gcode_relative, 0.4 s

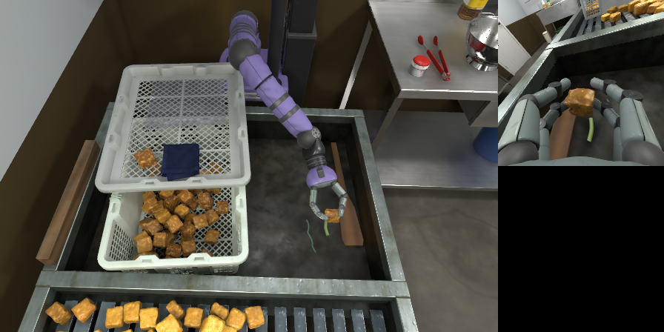R -231 781 815, -27 88 -39, 94 17 -28, 29, tips 18 -23 147, 18 22 146, -18 22 147, -18 -23 147. Camera 24 1238 1687, 0 -58 -81, -100 -2 2

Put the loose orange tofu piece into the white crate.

G91 G1 X77.5 Y-10.5 Z54.2 A-1.6 B-0.5 C-6.0 S29.4
M100 (middle) 0.0 0.4 -0.9
